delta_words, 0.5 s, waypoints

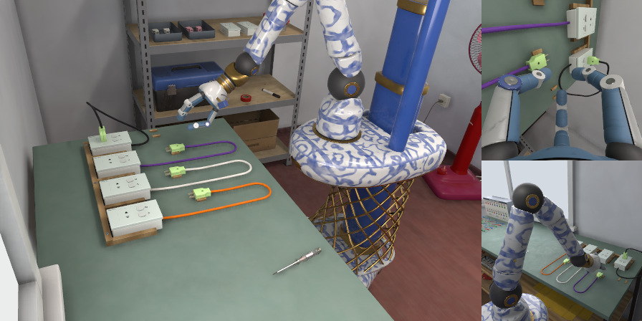R -140 586 1127, -72 61 -33, -69 -64 33, 35, tips 0 -25 147, 22 12 147, -22 13 146. Base. Camera 686, 3 54 84, 100 -5 0

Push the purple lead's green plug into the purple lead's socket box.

R right 25 down 47 tipnear 18 cw 15 tipright 6 close 1t500500500i500500500m499499500 B500500500
